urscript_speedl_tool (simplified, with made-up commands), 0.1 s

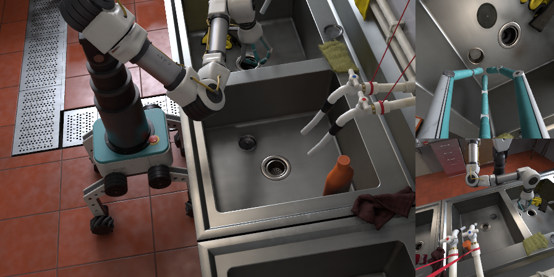R 74 1289 1268, 17 98 11, 73 -20 66, 10, tips 0 -11 199, 10 5 199, -10 6 199. Base. Camera 1441, -7 81 59, 100 8 0

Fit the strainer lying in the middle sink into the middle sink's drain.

speedl(in_tool([-0.010, -0.037, 0.146, 0.32, 0.06, 0.20]), a=5)
rq_move(240)
set_thumb([0.000, 0.000, 0.000])
set_index([0.000, 0.000, 0.000])
set_middle([0.000, 0.000, 0.000])
set_base([0.000, 0.000, 0.00])
